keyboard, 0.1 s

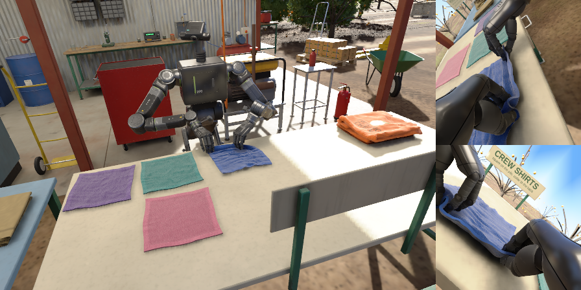R -78 692 1214, 25 87 -43, 44 -49 -75, 0, tips 15 40 124, 22 51 126, 3 48 126, -13 47 122, -28 49 109. L 77 697 1256, -4 100 -2, 87 5 49, 6, tips 15 -40 123, 21 -63 128, 3 -60 126, -14 -63 124, -31 -65 112. Base. Camera 1516, -3 48 88, 100 6 0

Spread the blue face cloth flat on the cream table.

L> d2 w1 z60 thumb 0 5 -1 index 0 -5 -2 middle 0 -2 -1 ring 1 2 -1 little -1 -2 0
